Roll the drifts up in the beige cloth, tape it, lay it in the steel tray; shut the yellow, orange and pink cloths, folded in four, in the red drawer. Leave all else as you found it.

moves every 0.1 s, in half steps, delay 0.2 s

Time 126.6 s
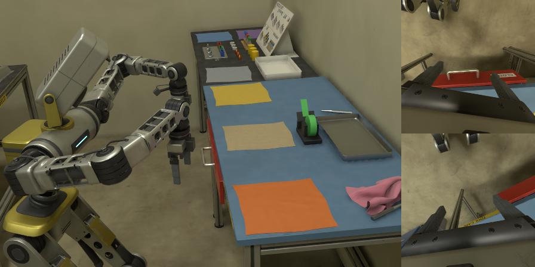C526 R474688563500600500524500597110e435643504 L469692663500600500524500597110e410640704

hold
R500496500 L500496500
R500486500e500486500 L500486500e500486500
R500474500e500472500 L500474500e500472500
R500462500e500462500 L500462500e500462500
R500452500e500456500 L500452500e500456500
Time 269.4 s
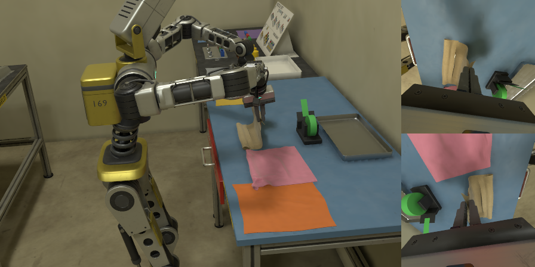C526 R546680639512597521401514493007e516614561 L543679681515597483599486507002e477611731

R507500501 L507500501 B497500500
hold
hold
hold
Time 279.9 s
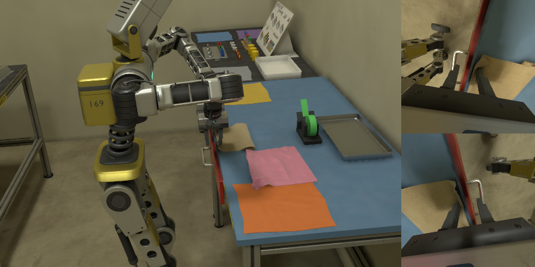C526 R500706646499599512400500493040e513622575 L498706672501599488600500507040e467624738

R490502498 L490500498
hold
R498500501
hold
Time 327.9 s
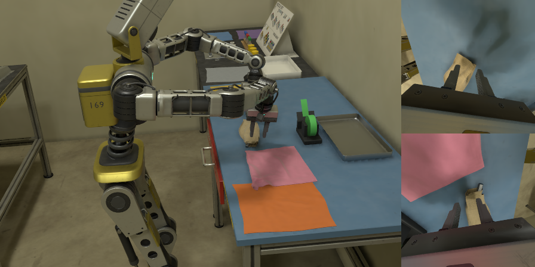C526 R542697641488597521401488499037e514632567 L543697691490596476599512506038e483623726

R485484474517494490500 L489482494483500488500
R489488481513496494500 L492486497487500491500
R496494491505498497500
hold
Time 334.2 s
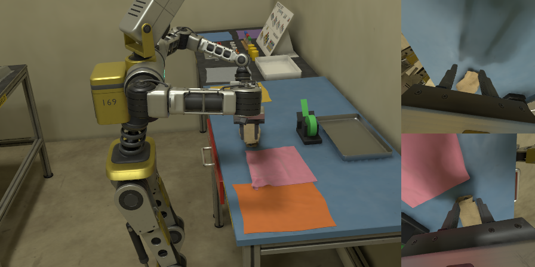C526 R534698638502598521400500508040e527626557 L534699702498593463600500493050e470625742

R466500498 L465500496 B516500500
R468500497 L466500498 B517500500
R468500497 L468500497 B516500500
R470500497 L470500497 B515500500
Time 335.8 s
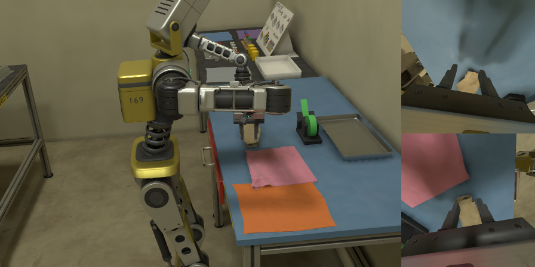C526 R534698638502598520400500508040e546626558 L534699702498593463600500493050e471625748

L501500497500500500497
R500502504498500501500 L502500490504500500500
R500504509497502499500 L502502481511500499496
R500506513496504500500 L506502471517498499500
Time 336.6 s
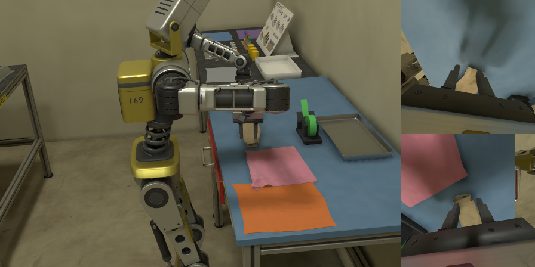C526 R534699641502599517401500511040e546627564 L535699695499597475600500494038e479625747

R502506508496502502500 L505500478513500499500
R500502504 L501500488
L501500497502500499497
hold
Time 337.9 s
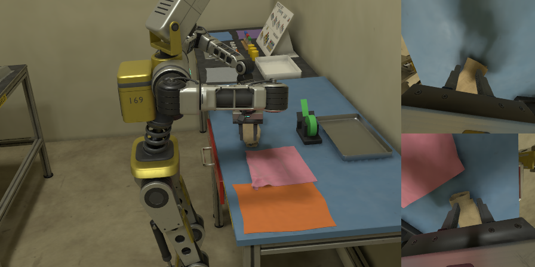C526 R534702644501599514401500512040e546629568 L536702689500599486600499495035e487626745

R498510501 L499512498
R500508500 L501510497
hold
hold
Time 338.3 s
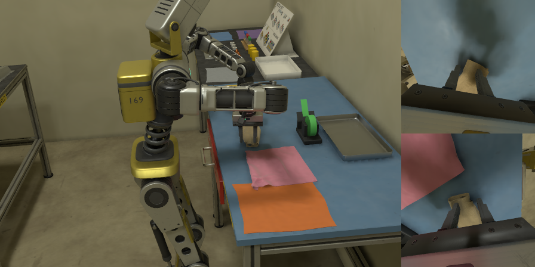C526 R534705644501599514401500512040e546631568 L536705688499599486600500495035e488627744

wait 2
R500506500 L500506500
R500510500 L500510500
R500508500
L500502500
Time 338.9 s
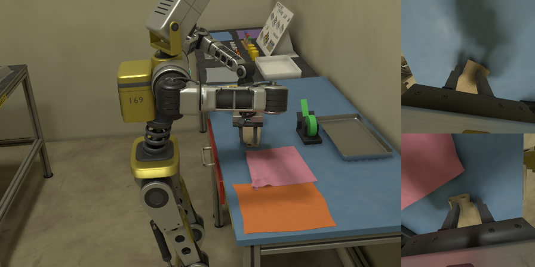C526 R534706644501599514401500512040e546631568 L536706688499599486600500495035e488627744

hold
hold
R501502502500500500494
hold
hold
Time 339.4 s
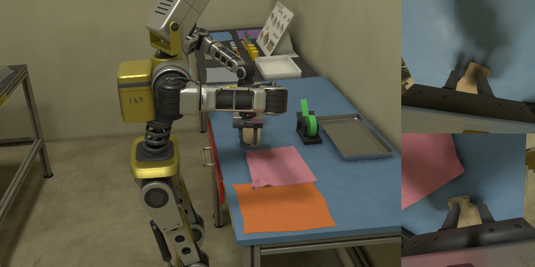C526 R534706644502599514401500512039e546631568 L536706688499599486600500495035e489627744

hold
R500502500500500500495 L501502502500500500493
R502502499
R502502499500500500497
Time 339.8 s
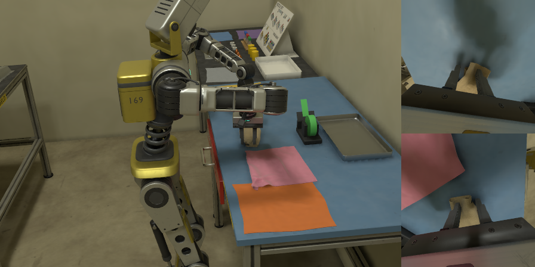C526 R534706644502599514401500512029e546631568 L536706688499599486600500495035e488627744

hold
R500502500501500502496 L500502500500500500494
hold
R501502502
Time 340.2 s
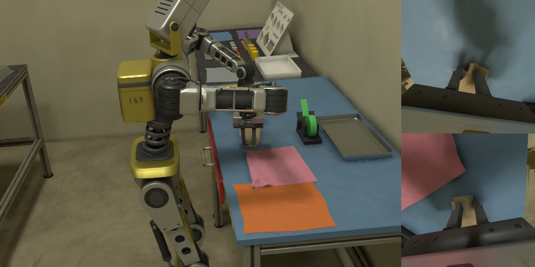C526 R534706644502599514401500512023e546631568 L536706688500599486600500495023e488627744

hold
hold
R500502500500500500493 L500500500498500501493
R502502499
L502502499500500500500
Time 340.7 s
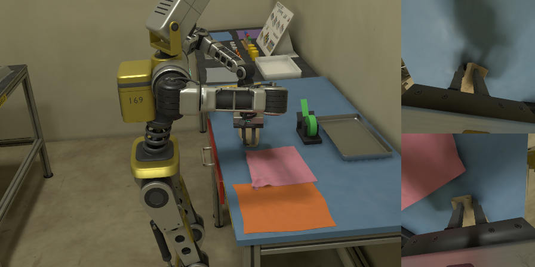C526 R534706644502599514401500512018e546631568 L536706688500599486600500495016e488627744

L502502499
hold
R502502499500500500493 L500502500500500500495
hold
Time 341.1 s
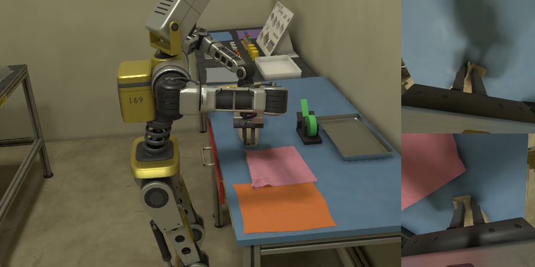C526 R534706644502599514401500512017e546631568 L536706688500599486600500495016e488627744

R504502500500500500492 L501502502500500500495
hold
hold
hold
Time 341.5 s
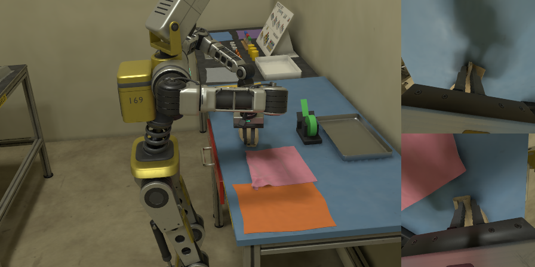C526 R535706644502599514401500512016e546632568 L536706688500599486600499495011e488627744

L502502499501500502495
R504502498
L502502499500500500500
L501502502
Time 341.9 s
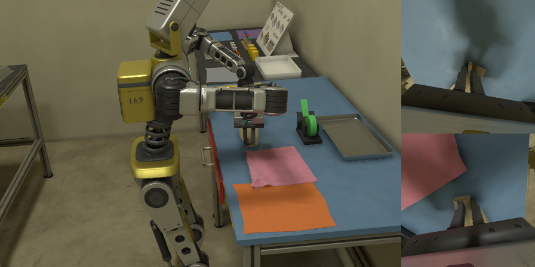C526 R535706644502599514401500512016e546632568 L536706688499599486600500495011e489627744

hold
hold
R504494500499500503500 L501494502501500502500
R507486501500500504500 L504486503500500504500
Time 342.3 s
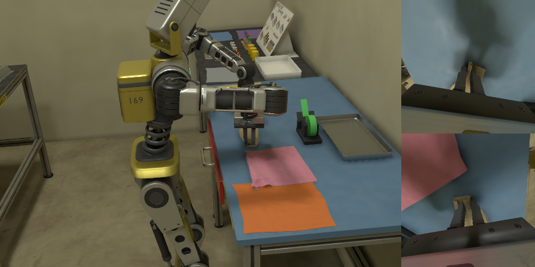C526 R535706644501599514401500512016e546632568 L536706688499599486600500495011e489627744

R511478504501498506500 L508478503499498507500
R513474505499498507500 L508478503500498509500
R518472505499498507500 L513474505502498508500
R518476505502498508500 L518476505502498508500e521488492
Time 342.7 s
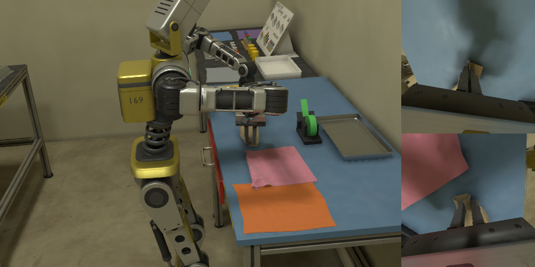C526 R536704644498599514401497512016e546631567 L537703689497599486600503496003e489626744

R522480505502498508500 L521480503499500507500e521486492
R526484503501498506500 L524486504499500507500
R527490505501498506500 L527492505501498506500
R529498504501498506500 L527498505501498506500
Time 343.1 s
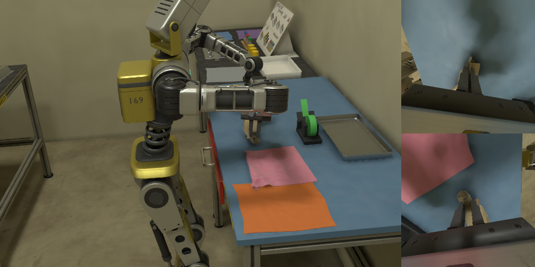C526 R540699645493599514401491510015e546630567 L541698690491599486600509497003e493624742

R529504504501500506500 L526504503501498506500
R529508504501500506500 L524508504501498506500
R529510504501498506500e499506512 L524512504501498506500
R527512505501498506500 L524514504501500506500
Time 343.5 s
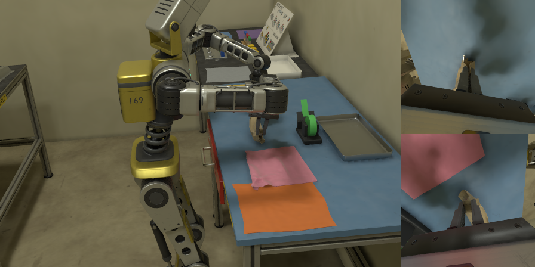C526 R547698646487598514401486509015e546631568 L547698691486598486599514498003e499624739

R525516506500500504500 L524516504501500506500
R524520504500500504500 L522518505499498507500
R520520504499498507500 L518520505499498507500
R517518503499498507500 L515518504500498504500
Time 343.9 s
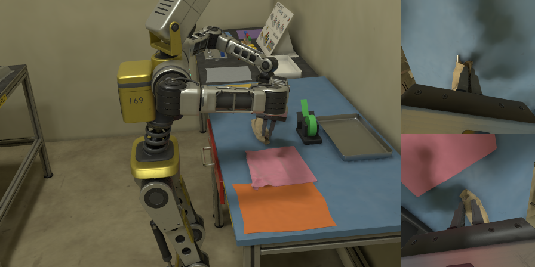C526 R552700647483598514402482508015e545633571 L551701692481597486598519498003e504626736

R512514503500500504500 L511514504500498504500
R508510503499500503500 L508510503
L503506501501500502500
R502504499500500500500
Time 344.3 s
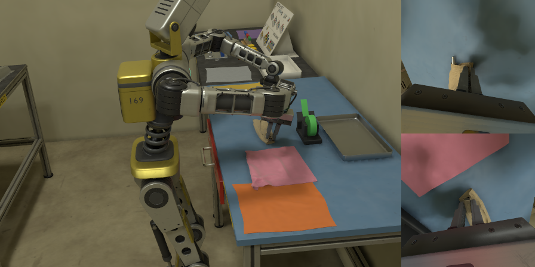C526 R556704648478597514403477507014e544637575 L555705693477596485597523500003e508628733

hold
hold
R502504499498500501510 L501500502500500500506
R502502499498500501509 L503498501500500500510
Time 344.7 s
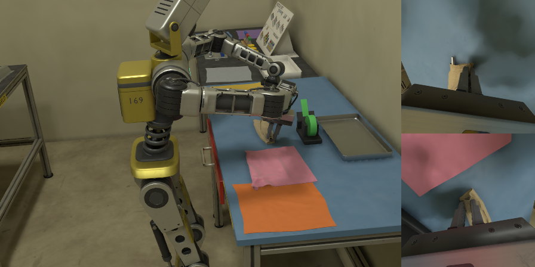C526 R556704648477596514403476507014e544637575 L555705693476596485597524500003e508628733

L503496501
R500496500
hold
hold
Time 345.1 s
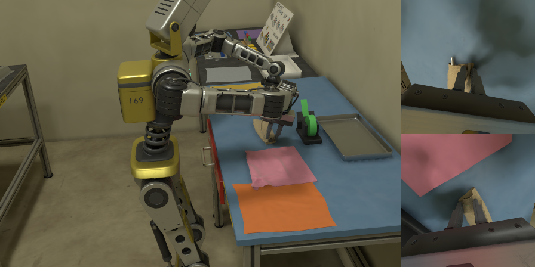C526 R556705648477596513403476507023e544637575 L555705693476596485597524500013e508628733

hold
R500498500 L500498500
R502490499 L503490501
R505480497 L505480502
R506470495 L507470506
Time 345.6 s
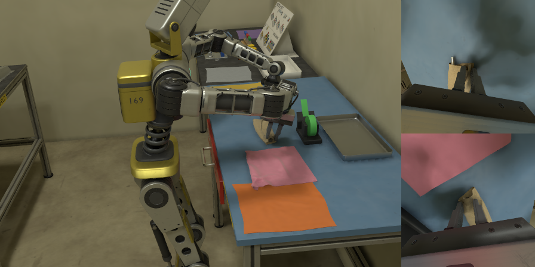C526 R556704648477596513403476507023e544636575 L555704693476596485597524500013e508628733

R506466495502500499510 L505466506497500499512
R503474496508498494500 L497474508492496493500
R496484497516494488516 L487486510488494488509
R493490499519494484500e505490454 L484492512484494485500
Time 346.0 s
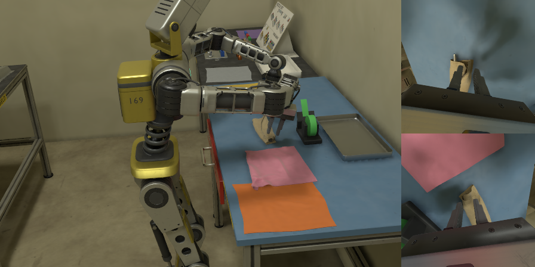C526 R558698647479596516403478506033e545633572 L556698694479596483598522500025e506626735

R491490500519494484509 L481492511483494483510
R491490500517494485500 L482492513483494483500
R491490500517492485507 L484492512482494484508
R493490499518494487500 L485494509482494486500
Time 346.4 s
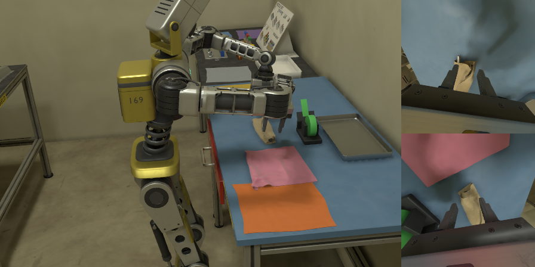C526 R556695647489595528401489499050e546632562 L552696697491595471599510503044e494626742

R493492499516494488503 L485494509486494489504
R493494499513496490500 L488494508491496491500
R496496500508498494500 L492496506492496493500
R498498501505498497500
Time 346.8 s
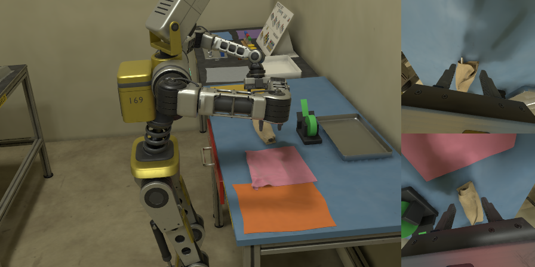C526 R554693647496592539400499494060e546632555 L549694699501592461600502506056e484626745

hold
R500500500500500500500
hold
L500500500502500499489
L497506504506500499500
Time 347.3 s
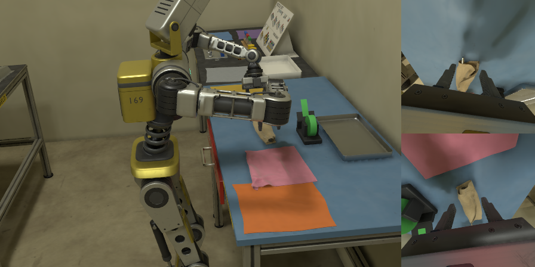C526 R554693647497591541400500493060e545632554 L549694699503591459600500507056e482626746

L494512505512500501481
L491520509519500502500
L487524510523500502483
L485524511525500502500
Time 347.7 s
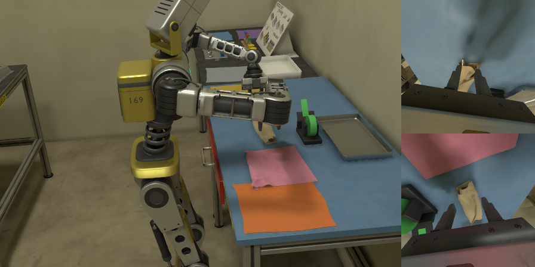C526 R554693647497591541400500493060e545632554 L548695700503593463600500507026e482626746

L487524510522500501491
L490528507518500500500
L493530503513500500500e515500495
L496526500507500501500
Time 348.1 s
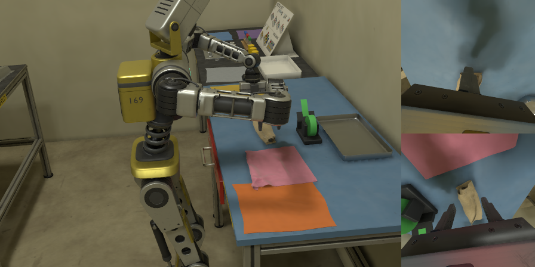C526 R554693647497591541400500493060e545632554 L545701702502598481600500507000e484626745

L499518498
L499510498
hold
L500500500
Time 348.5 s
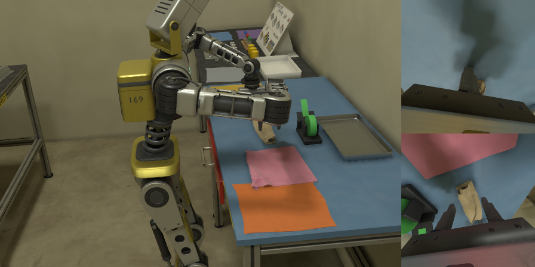C526 R554693647497591541400500493060e545632554 L544706702501599486600500507000e486627745

hold
L500500500
L500500496
L500500491
L501500484
L500500482
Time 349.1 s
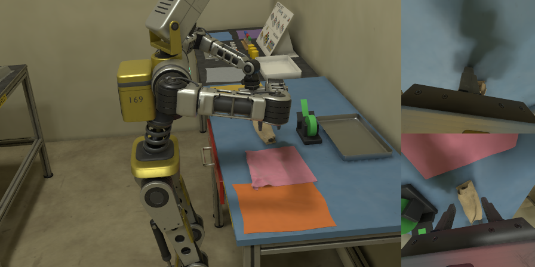C526 R554693647497591541400500493060e545632554 L544706702501599486600500507000e486627745

L500500482
L502500481
L501500479
L502500481
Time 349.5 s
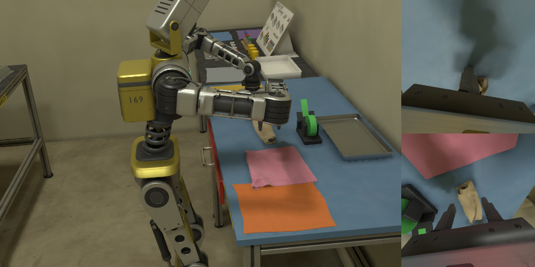C526 R554693647497591541400500493060e545632554 L544706698501599486600500508000e488627744

L500500487
L499500489
hold
L501500497
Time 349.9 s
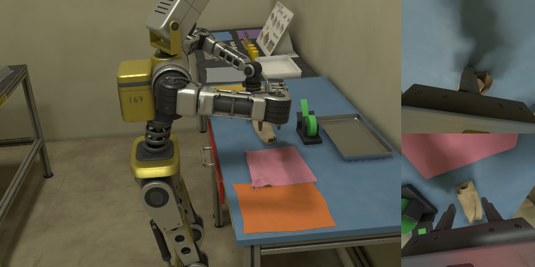C526 R554693647497591541400500493060e545632554 L545706695501599486600500507000e490627743

hold
hold
hold
L502492508e493506503
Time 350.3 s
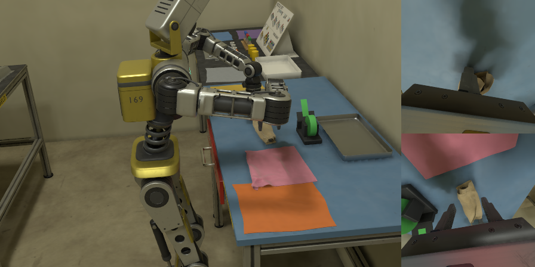C526 R554693647497591541400500493060e545632554 L545706694501599486600500507000e490628743

L502482514
L508474512497500499500
L516468506493500499500
L522468501489500501500
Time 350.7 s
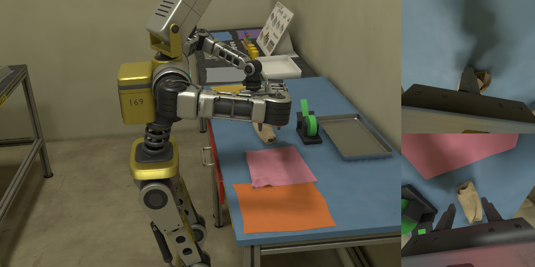C526 R554693647497591541400500493060e545633554 L546703696502599485600499507000e488628744

L528466494488500499500
L530472488491502500500
L533480485494500501500
L535492479496500500500
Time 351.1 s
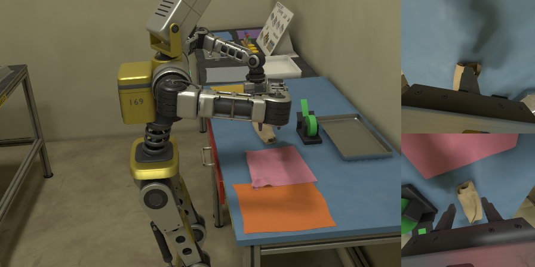C526 R554693647497591541400500493060e545633554 L551696695502597478600500507000e490627743

L536500477
L532502478
L529502482
L524502485
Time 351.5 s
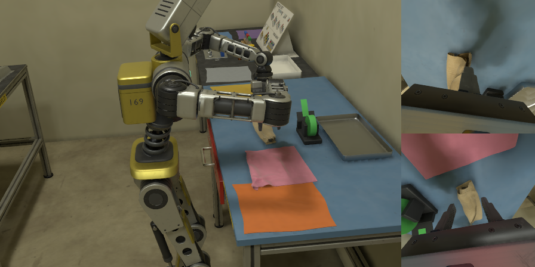C526 R554693647497591541400500493060e545633554 L558695690502597476600500507000e497627740

L517500490
L508500494
L504500498
hold
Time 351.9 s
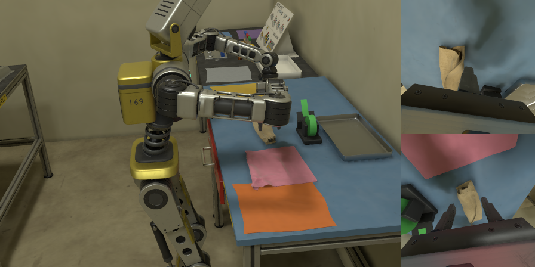C526 R554693647497591541400500493060e545633554 L562695688502597476600500507000e501628738

hold
L500506500
L501514497
L501520497
L501524497
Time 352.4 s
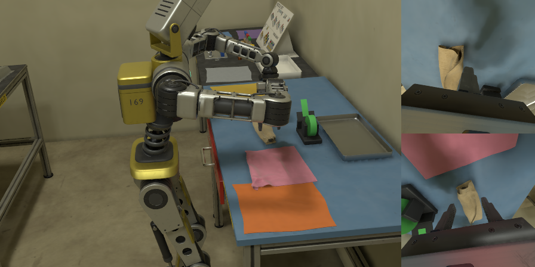C526 R554693647497591541400500493060e545633554 L562696688502597476600500507000e501628738

L496524497
L492520497
L485514496
L479508497
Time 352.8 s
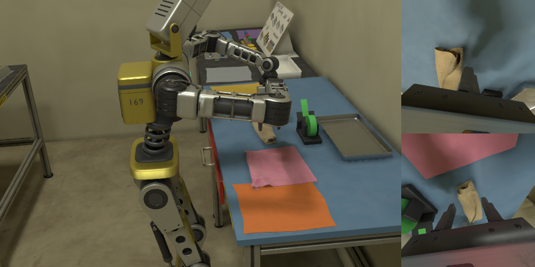C526 R554693647497591541400500493060e545633554 L562701687502597476600500507000e502630737

L475506498
L473506499
L473506499
L475504498e485490509
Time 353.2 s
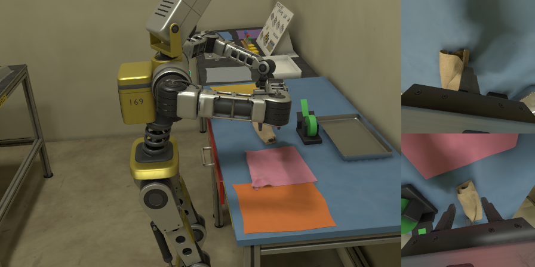C526 R554693647497591541400500493060e545633554 L558703687502597476600500507000e499630739

L479498499e486488509
L485490500e489496505
L489484501e491496504
L495478503
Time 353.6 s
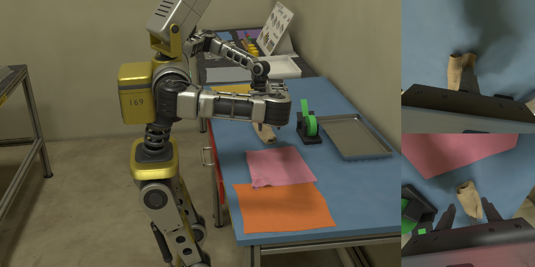C526 R554693647497591541400500493060e545633554 L553703686502597476600500507000e496629741

L498476501
L498478501
L498484501
L500488500
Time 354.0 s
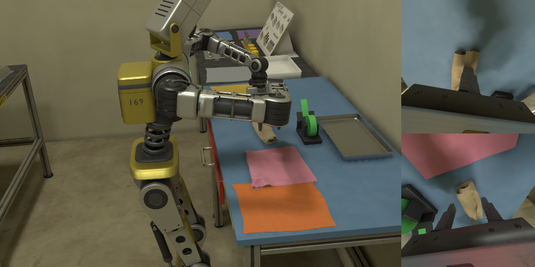C526 R554693647497591541400500493060e545633554 L552699687502597476600500507000e494628742

L500494500
hold
hold
L503498501
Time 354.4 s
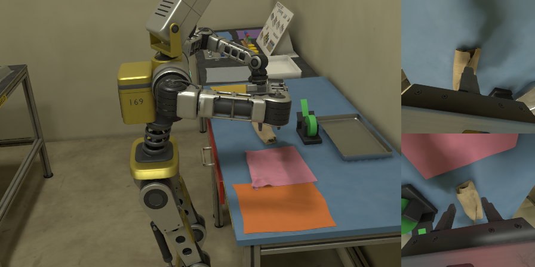C526 R554693647497591541400500493060e545633554 L551697687502597476600500507000e494627742

L507492501498508496500
L516486501497516493510
L524480504496524486507
L528476503495530485508
L529474504495532485500
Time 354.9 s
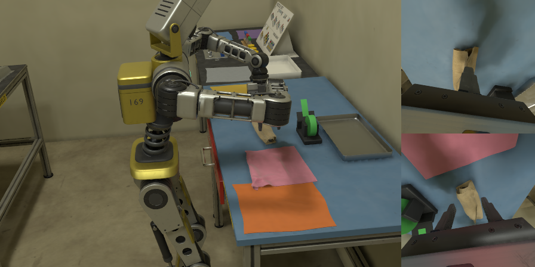C526 R554693647497591541400500493060e545633554 L554694687503597474600496499000e494627742

L530472503493532486509
L530472503492532484500
L529472504494532483511
L529474504495532485500
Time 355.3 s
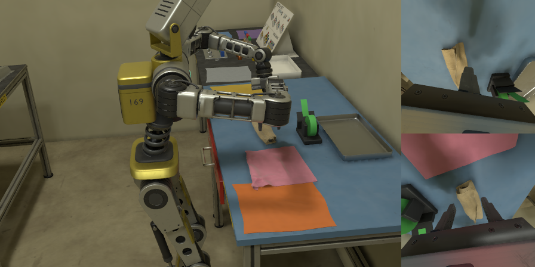C526 R554693647497591541400500493060e545633554 L560689688508595468596484476008e494626742

L530472503493532486500
L529472502492534484500
L528474503494532483504
L530480497495532485500e516494492
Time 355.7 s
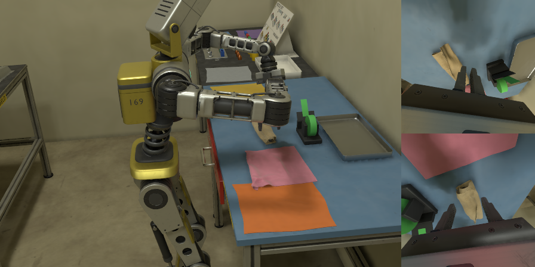C526 R554693647497591541400500493060e545633554 L565683689510592463587473458011e495626741

L532484489495532485500
L534486484494532483500
L533490480492532484504
L535492479492532484500
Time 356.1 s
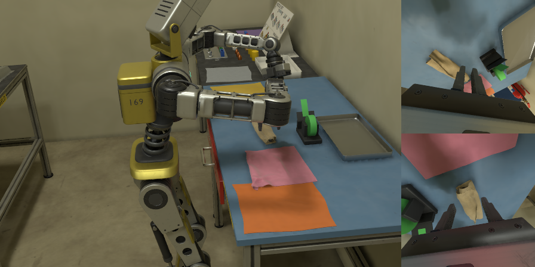C526 R554693647497591541400500493060e545633554 L572679688511589456570462440015e499626739

L535492479495532485500
L535492479495532485500
L534492478494532483503
L532492478492532484500
